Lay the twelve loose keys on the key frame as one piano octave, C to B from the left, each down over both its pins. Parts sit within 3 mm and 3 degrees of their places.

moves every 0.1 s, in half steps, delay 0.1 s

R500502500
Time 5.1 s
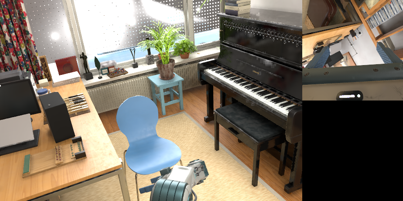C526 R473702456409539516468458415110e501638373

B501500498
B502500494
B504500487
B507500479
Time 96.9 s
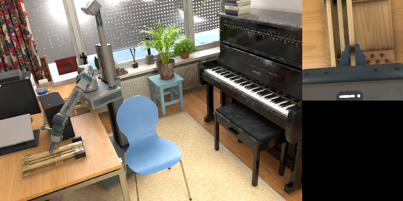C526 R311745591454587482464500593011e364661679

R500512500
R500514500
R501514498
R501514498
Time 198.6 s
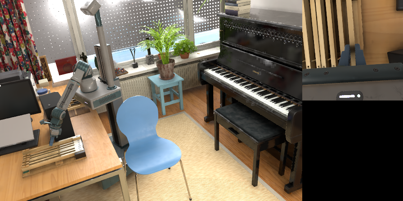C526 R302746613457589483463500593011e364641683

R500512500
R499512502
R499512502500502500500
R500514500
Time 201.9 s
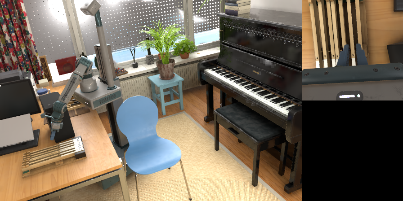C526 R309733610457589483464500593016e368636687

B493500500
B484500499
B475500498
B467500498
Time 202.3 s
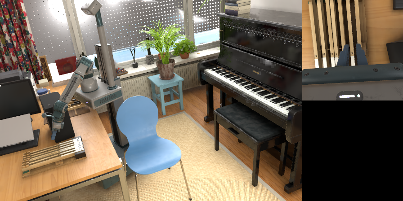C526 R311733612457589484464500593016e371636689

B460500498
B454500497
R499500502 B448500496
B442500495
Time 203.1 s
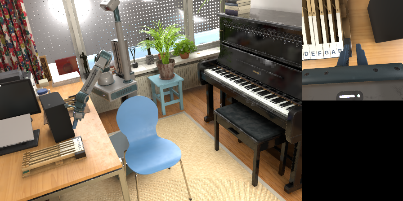C526 R341733641457589484465500594016e402636717

B429501495
B430501496
B431500498
B434500497
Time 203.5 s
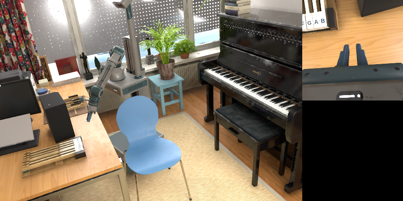C526 R362733661456589485467500594016e424636736

R500502500 B437500497
B441500496
B447500496
B453500496
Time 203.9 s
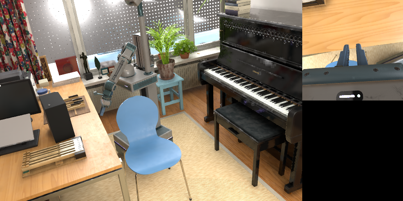C526 R383733679456589485467500595016e445636753

B460500497
B467500498
B475500499
B483500499
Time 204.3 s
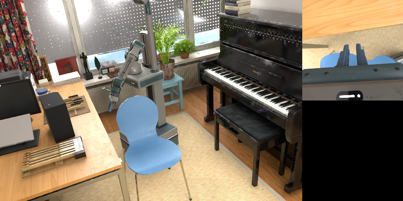C526 R394732689456589485468500595016e459636764

B492500500
hold
hold
hold
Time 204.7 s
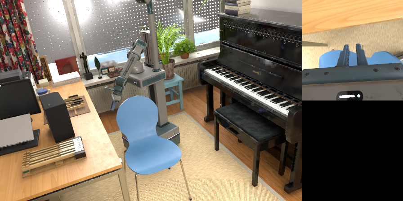C526 R399733693456589486469500595016e462636767

hold
R493500508 B500500500
R482500519
R464496533
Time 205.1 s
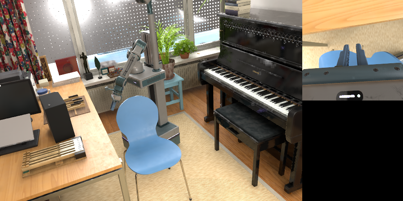C526 R398733694456589486469500595016e462635767

R449492545
R429488558500496500500
R414484568500492500500
R407482572500484500500
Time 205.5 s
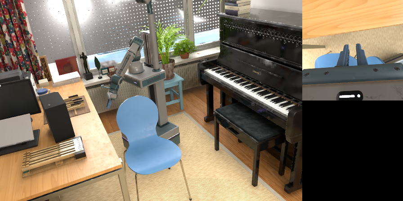C526 R387731703456589485467500595016e456628770

R403480570500478500500
R401480569500474500500
R402480568499470502500
R402482568499468502500
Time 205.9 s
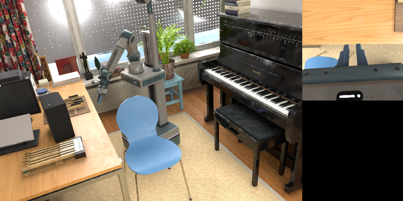C526 R366726718459589479454500589016e436615777

R402484568499470502500
R401486569497474501500
R402486572497478501500
R403486575499484502500
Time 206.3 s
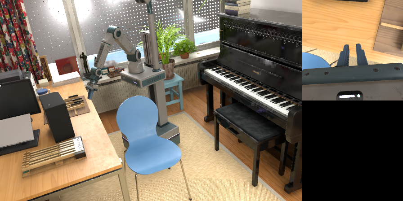C526 R345722733463588469435500576016e409606793

R404490577
R404492579497504501500
R402492583497512501500
R404492583497518501500
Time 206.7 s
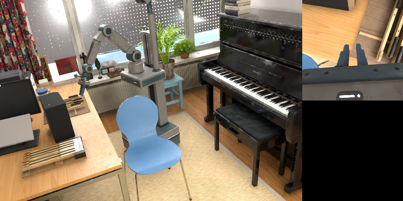C526 R324719750464587466431500572016e390604810

R406496584499522502500
R407500587499526502500
R407506587499526502500
R407512587499522502500
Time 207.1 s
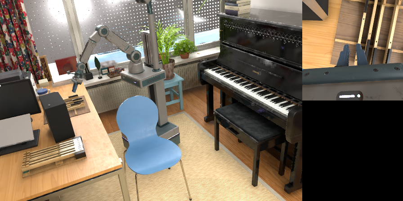C526 R304718768458586471443500582016e382606819

R410516586499520502500
R412522586499518502500
R411526584499514502500
R411532582500510500500
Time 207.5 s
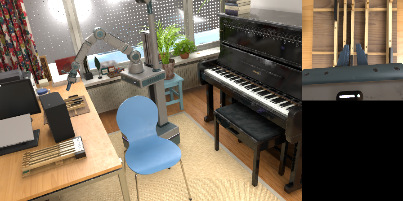C526 R284721787454586478457500590016e372612826

R414540581500508500500
R420548576499506502500
R426556570
R441560555
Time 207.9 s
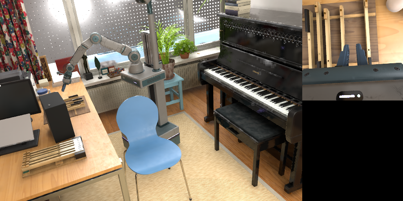C526 R266729804452586480462500593016e360624836

R461560536
R480546518
R493532506
R497516501
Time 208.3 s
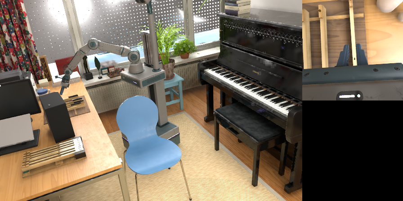C526 R256741813452586480463500593016e352637842

hold
hold
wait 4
R500500500
hold
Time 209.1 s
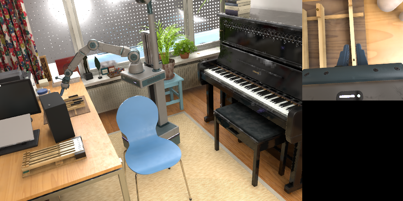C526 R256743813452585480463500593016e351638842

hold
hold
R500508500
R500516500500502500500
R500526500
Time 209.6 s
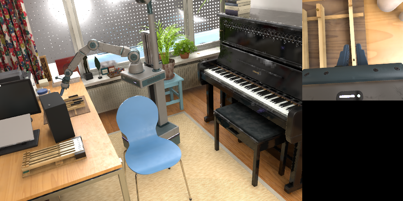C526 R256743813452585480463500593016e351639842

R500536500
R500542500498500499500
R498538499
R500528500
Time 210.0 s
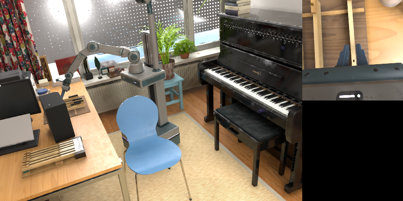C526 R256750813452585480463501593016e350643842

R500518500
R502510501
R500506500
R500502500
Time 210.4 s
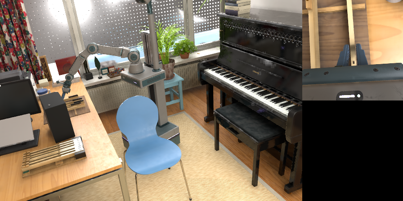C526 R256754813452585480463501593016e348646842

hold
R500502500500500500484
R500502500
hold
hold
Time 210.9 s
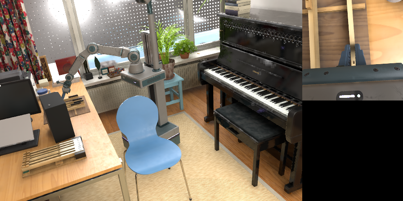C526 R256754813452585480463501593010e348646842

R500500500
R500492500
R500480500
R500464500
R502454501
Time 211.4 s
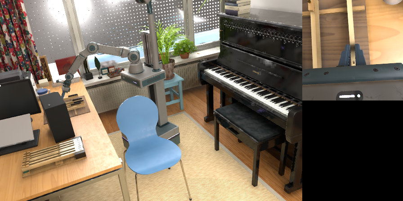C526 R256751813452585480463501593010e349645842

R502458501
R500472500
hold
R500498500
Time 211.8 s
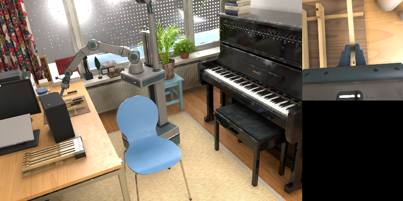C526 R256743813452585480463501593010e351639843

R500500500
hold
R500500500
R504492500
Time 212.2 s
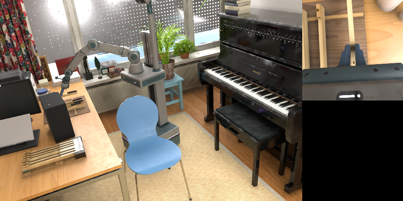C526 R256743813452585480463501593010e351638843

R511480500
R524462492
R541448481
R562440466
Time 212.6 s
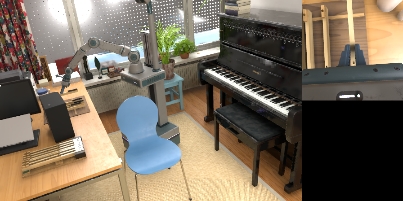C526 R260736812452585480463501593010e354633842

R580438451501496498500
R589442440501494498500
R593448435500492500500
R596456432500488500500
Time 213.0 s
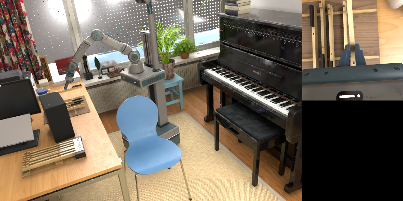C526 R277723801452585479461501592010e365617837

R597460430501482498500
R596462427501478498500
R597466424500476500500
R598472422500472500500
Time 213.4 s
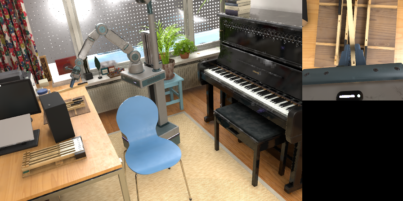C526 R298714786456585473449500586010e379604832

R599478420501472498500
R595482418501476498500
R594486416500480500500
R594490416500488500500
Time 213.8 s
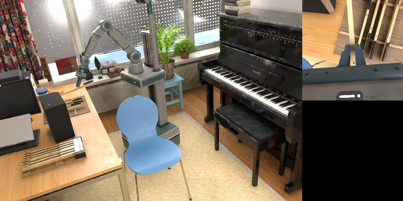C526 R319709768462586465433500575010e390597829

R591494417
R588498416500506500500
R585506417500512500500e582498424
R582510420500516500500e582506426
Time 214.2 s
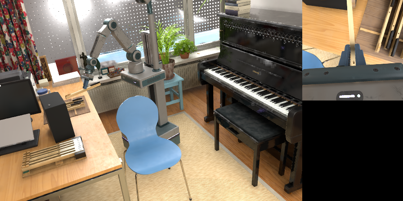C526 R338707750462586465433500574010e403595816

R578514423500520500500e583514427
R580518419500520500500
R583524416500522500500
R586528415500522500500
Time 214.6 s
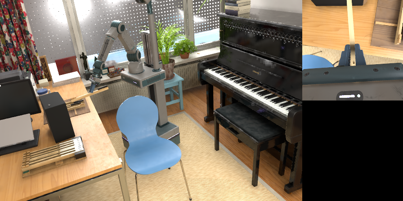C526 R356710733457586471444500583010e421598799

R586530415499520502500
R584532414499518502500
R582536413500518500500
R580538413500516500500
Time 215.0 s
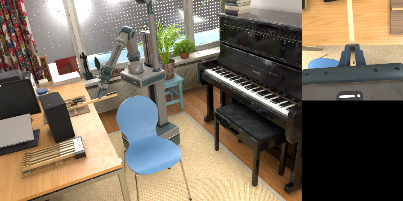C526 R374717714453586478457500590010e440609783

R576540413498514499500
R575540411498510499500
R571542409500508500500
R567546408499506502500
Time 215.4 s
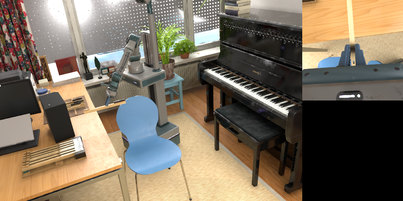C526 R391725695451586483467500594010e452624771

R563548408
R553542417498500499500
R540536429
R524526447
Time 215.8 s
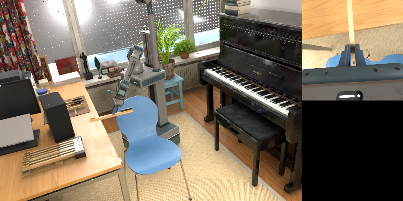C526 R402734678450585484469499595010e455644762

R513518466
R506510483
hold
hold
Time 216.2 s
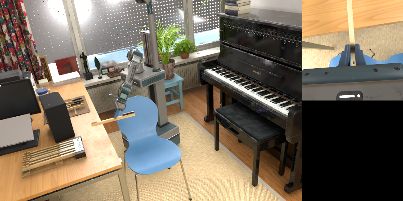C526 R406738670451586484469500595010e453654759

R498500499
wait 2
B503500500
B509500500
B516500501
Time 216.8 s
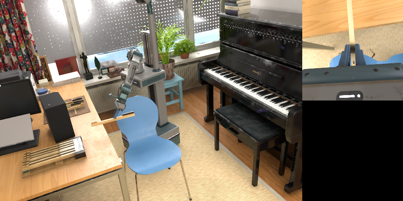C526 R406738669451586484469500595010e452654758

B524500501
B532500502
B540500502
B546500503
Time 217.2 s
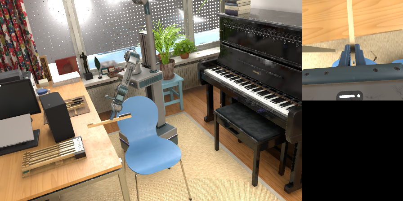C526 R400738664451586483468500595010e445654752

B552500503
B557500504
B562500504
B565500504
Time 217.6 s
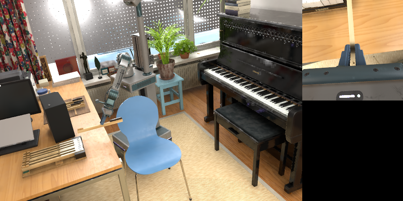C526 R383738649451586483468500595010e428654739

B568500504
B570500504
B571501504
B571501504
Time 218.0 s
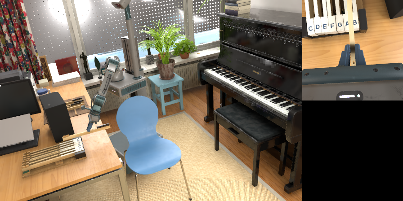C526 R362738630451586483467500594010e407654720

B571500503
B569500502
B566500503
B563500504
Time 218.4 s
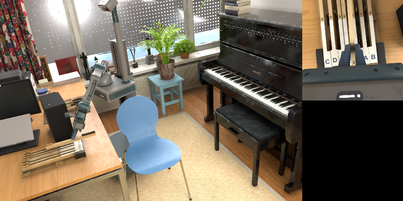C526 R340738610452586482466500594010e384654701

B559500504
B554501504
B548500503
B542500501
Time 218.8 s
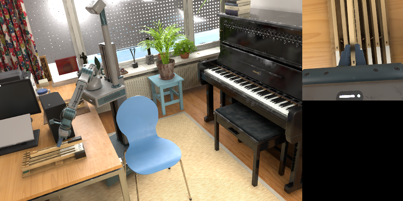C526 R323738593452586482464500593010e365654684

B535500500
B528500501
B520500501
B512500501
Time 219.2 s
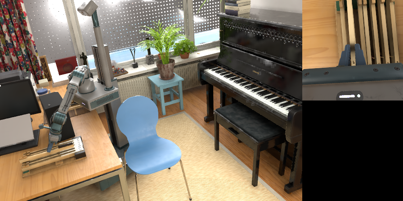C526 R311738583452586481464500593010e354654674

hold
hold
hold
hold
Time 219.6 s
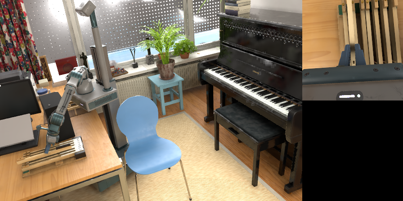C526 R310738581452586481464500593010e352654672

hold
R502504501
R504508500
R506510500
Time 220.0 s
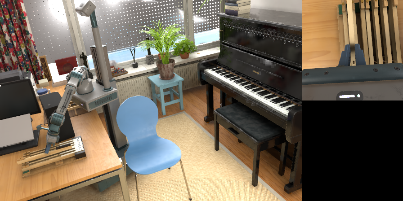C526 R310738581452586481464500593010e352654672

R506510500
R506510500
R506512500500498500500
R506512500
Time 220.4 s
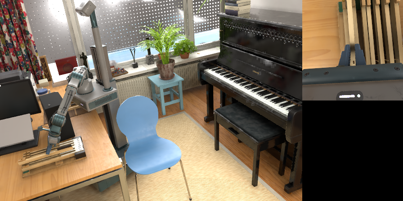C526 R311740581452586481464500593010e352656672

R504512501
R502512501
R500514500
R500514500
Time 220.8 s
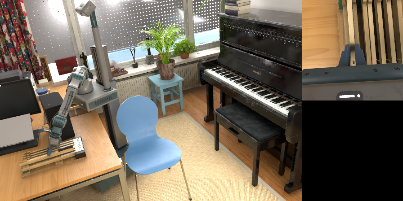C526 R312743581452586481463500593010e353657672

R500512500
R500512500
R502516501
R502518501
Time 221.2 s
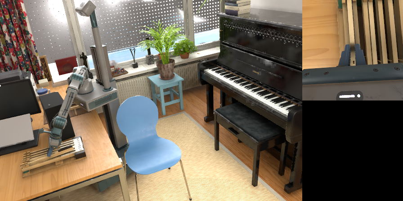C526 R312745581452586481463500593011e353658671

R500502500
R502502501
hold
hold
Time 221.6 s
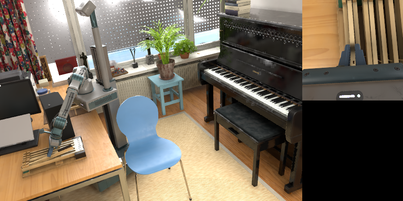C526 R312745580452586481463500593010e353659671

hold
hold
R500496500
R500490500
R500486500
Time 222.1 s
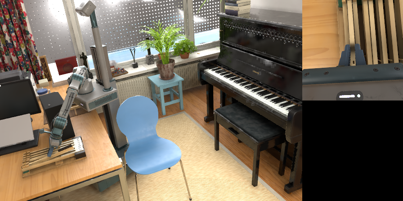C526 R312744581452586481463500593010e353659671

R499488502
R499492502
R500498500
hold
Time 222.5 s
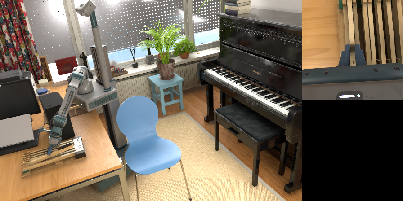C526 R312742581452586481463500593010e353656672

hold
R500500500499500504500
R499500502497500507500
R499498502496500511500
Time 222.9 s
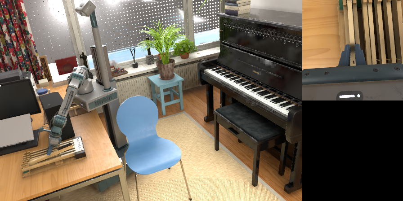C526 R312742580451585481463500593010e353657672

R500496500494500515500
R500498500495500513500
R500500500496500509500
hold
